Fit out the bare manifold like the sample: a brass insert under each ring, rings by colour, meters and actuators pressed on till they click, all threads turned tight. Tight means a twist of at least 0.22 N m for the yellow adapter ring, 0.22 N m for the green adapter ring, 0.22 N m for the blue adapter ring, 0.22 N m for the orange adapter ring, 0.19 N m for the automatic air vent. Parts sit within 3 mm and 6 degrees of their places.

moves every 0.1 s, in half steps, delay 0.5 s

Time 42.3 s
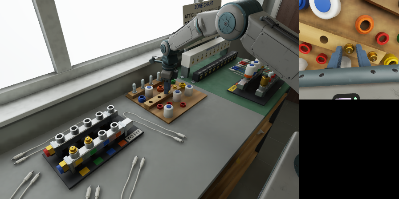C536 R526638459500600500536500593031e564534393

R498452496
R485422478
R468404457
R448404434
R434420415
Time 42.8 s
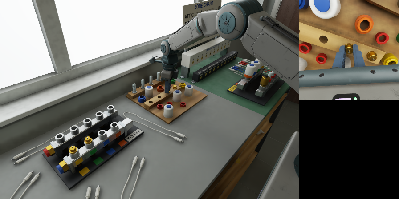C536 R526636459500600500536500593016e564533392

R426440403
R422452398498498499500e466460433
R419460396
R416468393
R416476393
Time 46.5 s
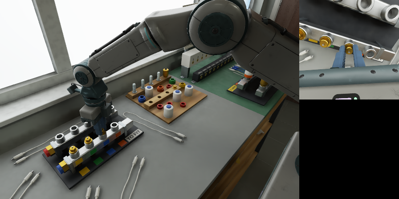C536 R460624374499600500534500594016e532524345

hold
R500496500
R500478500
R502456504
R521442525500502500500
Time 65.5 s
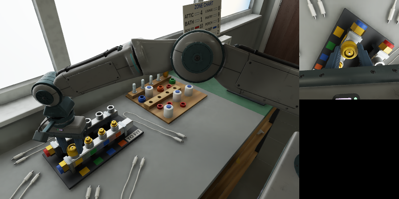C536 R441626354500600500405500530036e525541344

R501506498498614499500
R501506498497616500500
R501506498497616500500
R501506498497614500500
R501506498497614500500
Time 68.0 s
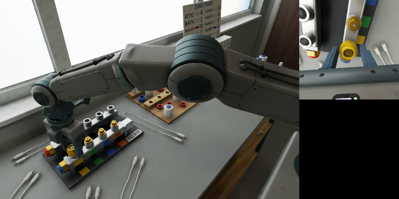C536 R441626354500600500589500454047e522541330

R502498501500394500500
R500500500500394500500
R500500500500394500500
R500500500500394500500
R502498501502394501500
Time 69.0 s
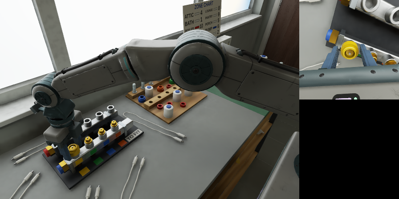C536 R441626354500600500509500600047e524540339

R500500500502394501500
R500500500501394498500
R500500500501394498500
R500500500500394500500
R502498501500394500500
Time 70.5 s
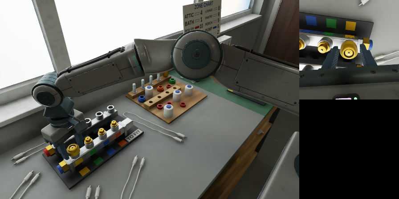C536 R441626354500600500452500412047e526544350

hold
hold
R500500500500506500500
R500500500500542500492
R500500500499584502500
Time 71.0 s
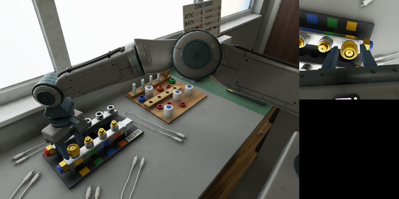C536 R441626354500600500452500412037e526543350

R501500498499604502500
R501500498499606502500
R501500498499606502500
R501500498499606502500
R501500498499606502500
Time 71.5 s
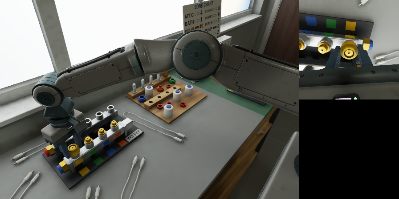C536 R441626354500600500435500424036e526543348

R500500500499606502500
R500500500499606502500
R498500499499606502500
R498500499500606500500
R498500499500606500500
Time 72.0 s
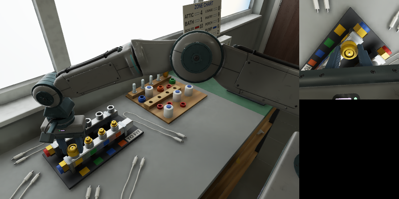C536 R441626354500600500401500512036e525541345

R498500499499606502500
R498500499499606502500
R500500500500606500500
R500500500500606500500
R501500498499606502500
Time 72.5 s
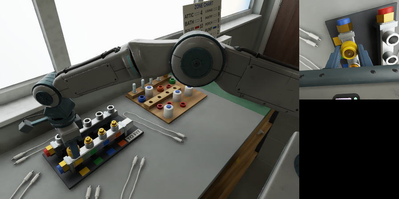C536 R441626354500600500455500589036e524540341

R500500497499606502500
R500500497497606500500
R501500498497606500500
R501500498499606502500
R501500498500606500500
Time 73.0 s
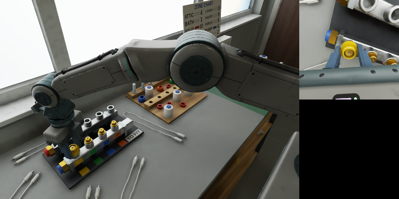C536 R441626354500600501540499592036e523540337

R501500498500606500500
R501500498499600502500
R501500498499564502500
hold
hold
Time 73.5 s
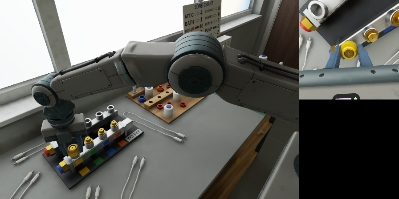C536 R441626354500600500600500508036e522541332

R501500498500500500500
hold
hold
R501500498500498500511
hold
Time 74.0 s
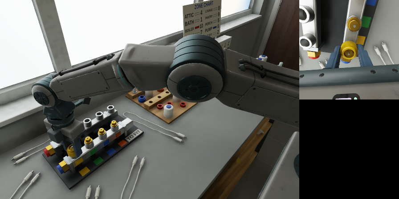C536 R441626354500600500588500452036e522541330

hold
hold
R500500500500492500500
R500498500500456500500
R500498503500416500500
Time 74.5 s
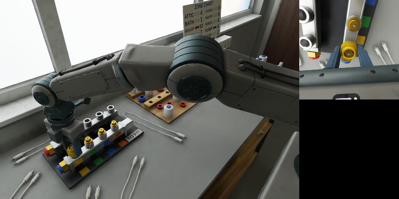C536 R441626354500600500588500452036e522541330

R500500503502398501500
R502500501502394501500
R501498498500394500500
R500498500500394500500
R499500502500394500500
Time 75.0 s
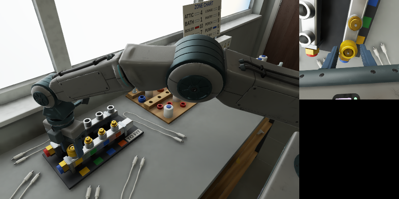C536 R441626353500600500596500472047e522541331

R500500500500394500500
R502500501500394500500
R502500501500394500500
R500498500502394501500
R500500500502394501500
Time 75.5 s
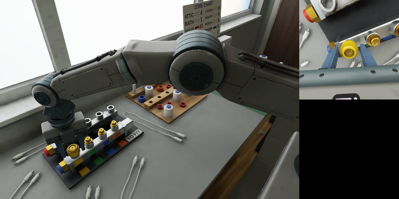C536 R441626354500600500583500557047e523540335

R500500500500394500500
R500500500501394498500
R500500500503394500500
R502500501502394501500
R502500501500394500500
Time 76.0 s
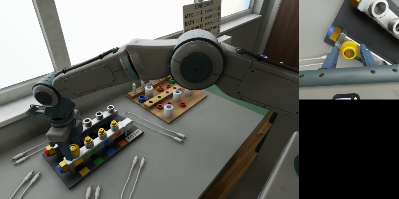C536 R441626354499600500489500599047e524540340

R502500501500394500500
R500500500500394500500
R500498500500394500500
R500498500500396500500
R500500500500396500500
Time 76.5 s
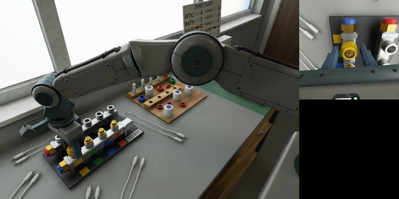C536 R441626354500600500416500554047e525540343

R500500500502394501500
R499500502502400501500
R500500500500438500500
R502500501500478500500
R500498500500496500500
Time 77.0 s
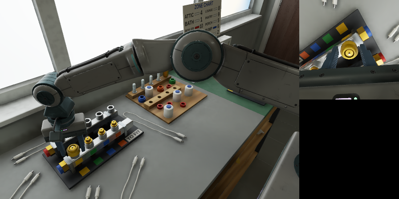C536 R441626354500600500412500452047e526543348

R500498500
hold
R500500500500502500483
hold
R500500500500500500500
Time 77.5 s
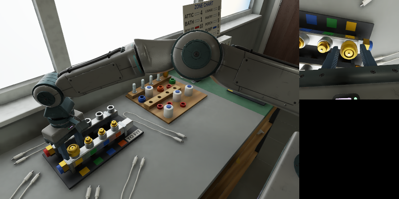C536 R441626354500600500452500412047e526543350

hold
R500500500500506500492
R500500500500544500500
R500500500500584500500
R500500500500602500500
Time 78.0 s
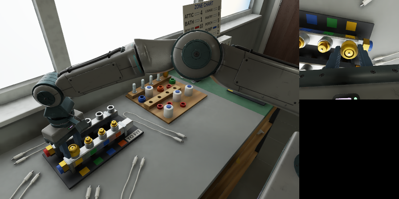C536 R441626354500600500452500412036e526543350

R500500500499606502500
R500500500499606502500
R500500500499606502500
R500500500499606502500
R500500500499606502500
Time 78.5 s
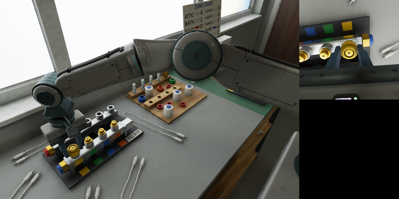C536 R441626354500600500416500446036e526543348

R500500500500606500500
R501500498500606500500
R501500498500606500500
R501500498500606500500
R500500500500606500500
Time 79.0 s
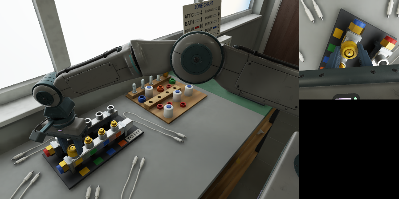C536 R441626354500600500408500540036e525541344

R500500500500606500500
R501500498500606500500
R501500498497606500500
R501500498497606500500
R501500498499606502500
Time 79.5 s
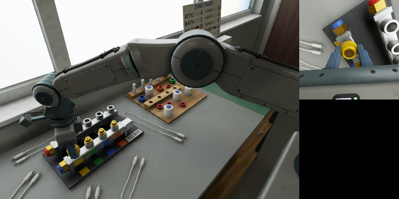C536 R441626354500600500473500596036e524540341

R501500498499606502500
R501500498497606500500
R501500498497606500500
R501500498499606502500
R501500498500608500500
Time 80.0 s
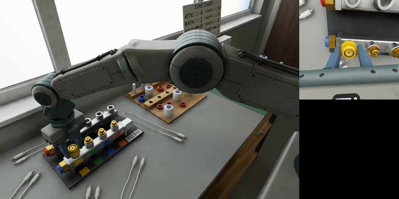C536 R441626354500600501572499570036e523540335

R501500498500600500500
R501500498500562500500
R501500498500524500500
hold
hold
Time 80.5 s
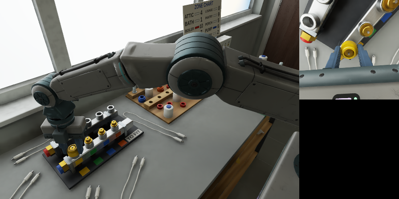C536 R441626354500600500598500479036e522541331

R501500498500498500511
hold
hold
hold
R500500500500492500500
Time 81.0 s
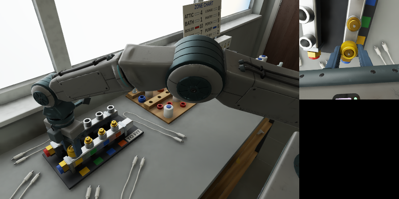C536 R441626354500600500588500452036e522541330

R500498500500456500500
R499498502500416500500
R500498503499398502500
R502500501500394500500
R500500500500394500500
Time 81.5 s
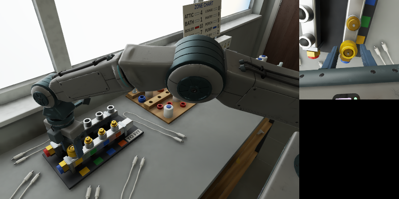C536 R441626354500600500589500454047e522541330

R500500500500394500500
R502500501500394500500
R500498500500394500500
R500500500502394501500
R500500500502394501500
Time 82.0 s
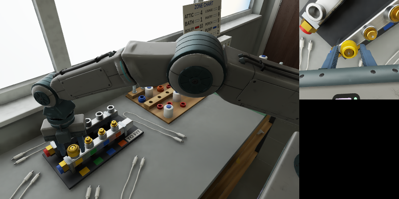C536 R441626354500600500592500539047e523540334

R502498501500394500500
R500498500500394500500
R500500500500394500500
R500500500500394500500
R502500501502394501500
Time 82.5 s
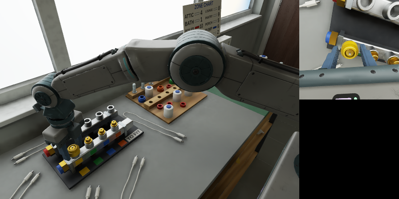C536 R441626354500600500518500598047e524540338

R502500501502394501500
R500500500501394498500
R500500500501394498500
R500500500500394500500
R502498501502394501500
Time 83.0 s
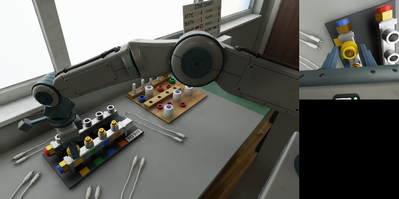C536 R441626354500600500428500570047e525540343

R500500503502396501500
R500500500500394500500
R500500500500394500500
R500500500500402500500
R500500500500438500500
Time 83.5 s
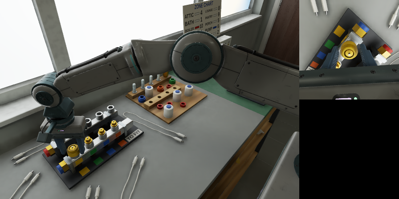C536 R441626354500600500402500479047e525542347

R500500500500476500500
hold
hold
R500500500500502500483
hold
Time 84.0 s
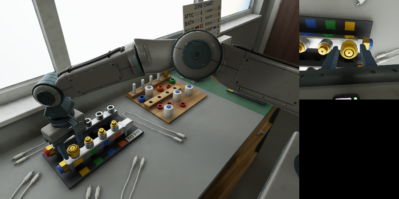C536 R441626354500600500451500413047e526543350

R500498500
hold
R500498500500508500492
R500498500500544500500
R500498500500582500500
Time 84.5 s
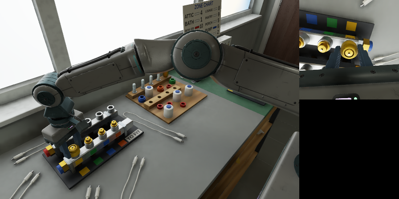C536 R441626354500600500452500412036e526543350

R500498500500600500500
R500498500499604502500
R500498500499606502500
R500498500499606502500
R500498500500606500500
R500498500500606500500
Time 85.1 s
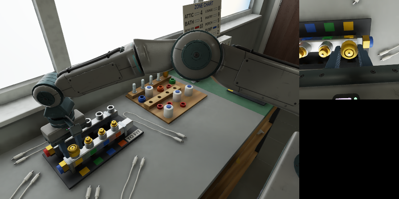C536 R441626354500600500422500438036e526543348

R500498500500604500500
R500498500500604500500
R501498498500606500500
R501498498500606500500
R501498498499606502500
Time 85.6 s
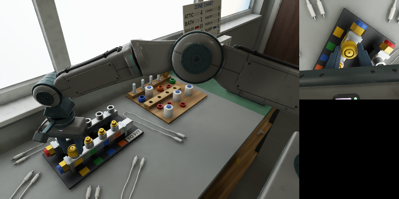C536 R441626354500600500402500521036e525541345

R501498498499606502500
R501498498498604499500
R501498498498604499500
R501498498500606500500
R501498498499606502500
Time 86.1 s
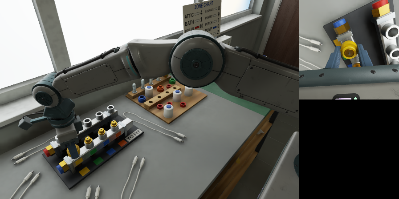C536 R441626354500600500471500596036e524540340

R501498498499606502500
R501498498497606500500
R501498498497606500500
R501498498500602500500
R501498498500586500500
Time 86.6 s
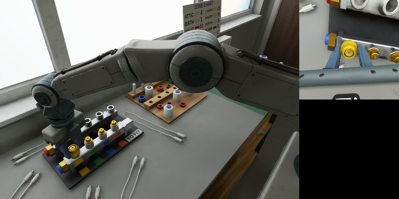C536 R441626354500600501563499578036e523540335

R501498498500568500500
R501498498500560500500
R501498498500554500500
R501498498500536500500
hold
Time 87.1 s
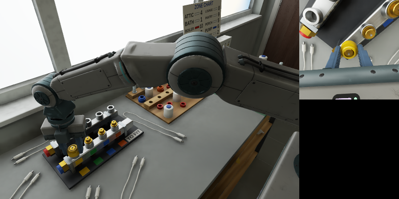C536 R441626354500600500600500502036e522540332

hold
hold
R501498498500504500510
R501498498500502500508
hold
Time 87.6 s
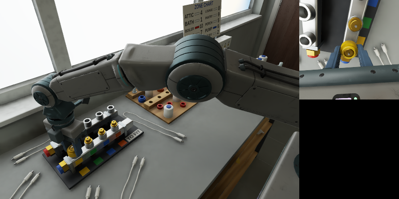C536 R441626354500600500589500455037e522541330

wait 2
R502500501500502500500
R502492504
R505472507
R519454525500498500500
R539450557501494498500
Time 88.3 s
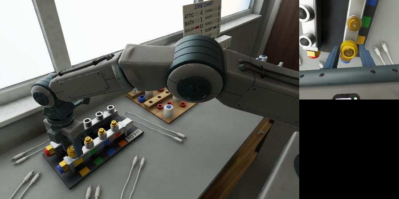C536 R441626354500600500588500453044e522541330

R558456584503488500500
R569466600503484500500
R573474604504482498504
R574482609504482498500
R574486609504480498500
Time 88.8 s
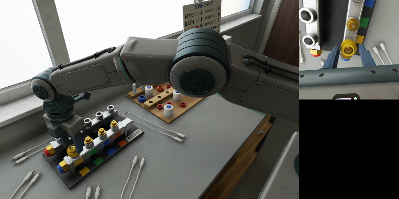C536 R444620357500600500588500453044e525533332

R576488611505478497500
R576492611507476498500
R574496609507476498500
R574496609506476499500
R574498609506476499500
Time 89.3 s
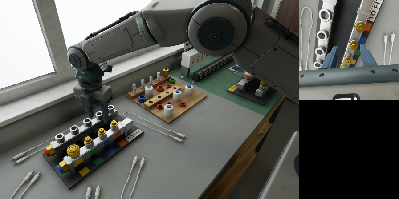C536 R460612382501600503594500465048e533522341

R576500611506474499500
R574504609506474499500
R574506609507474501500
R574506609507474501500
R574508609507474501500
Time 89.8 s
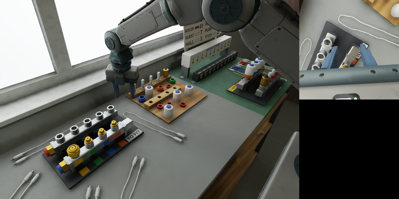C536 R482610414501600509599500489048e544515358

R573510611507476501500
R571514610507476501500
R574516609504478501500
R573520608504480501500
R573524608506480502500
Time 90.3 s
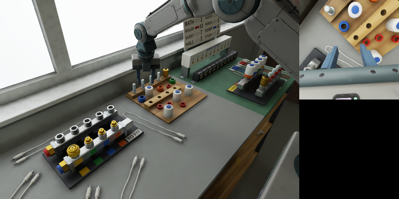C536 R502612444498599514599500513048e555517374

R569532603506482502500
R567540596504484501500
R552546576503488502500
R531546548502492501500
R514532521502496501500
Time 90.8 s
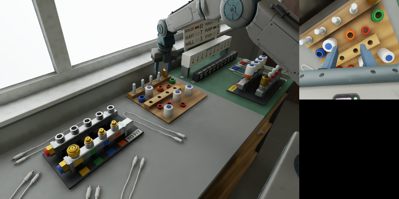C536 R520616470494598517595500532048e564525388

R502514507
hold
R500500500
hold
R500510500
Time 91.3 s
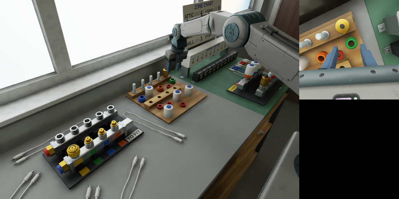C536 R535626492490598519590500544048e574545403

R500530500
R500550500
R500556500
R500550500
R500538500
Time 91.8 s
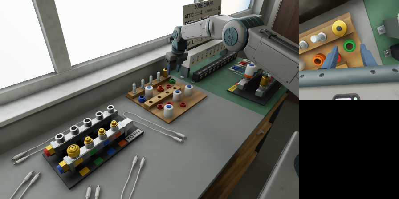C536 R535628493490598519589500545048e574547403

R500524500
hold
hold
hold
hold
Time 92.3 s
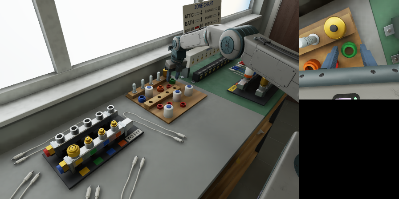C536 R535642493490598519589500545048e574555405

R500500500501500498482
hold
hold
hold
R498496499
R497478495500498500492
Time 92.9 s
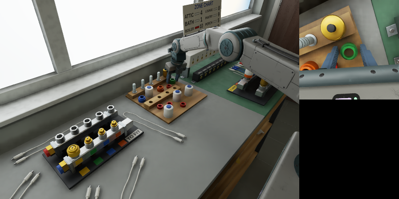C536 R535643493490598520589500545048e574556405

R493456487
R477432464500492500500
R459418439500486500500
R443420417500480500500
R436432404498476499500
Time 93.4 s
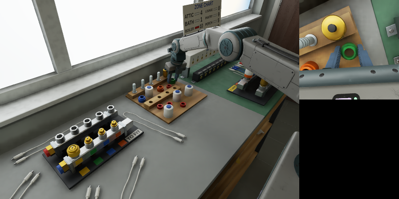C536 R535641493491598520589499545036e573554404

R432444396498474499500
R429452393498472499500
R427460392497470500504
R426466391499470502500
R427472389500468500500
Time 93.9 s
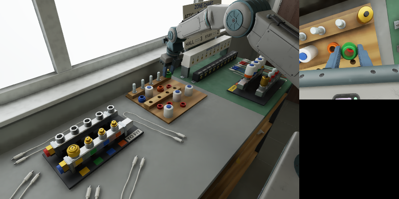C536 R524622476488597519582499557036e570529394

R424474386500466500500
R426478388500466500500
R426480388498466499500
R426484388498466499500
R424486387500466500500
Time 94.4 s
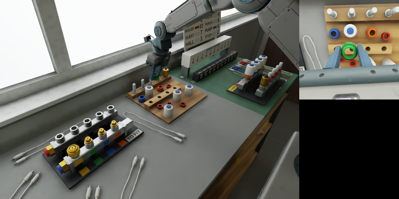C536 R504612447483597514563500577036e565512379

R426490388500468500500
R427492386500468500500
R424496387499470502500
R424500387499470502500
R424506387500472500500
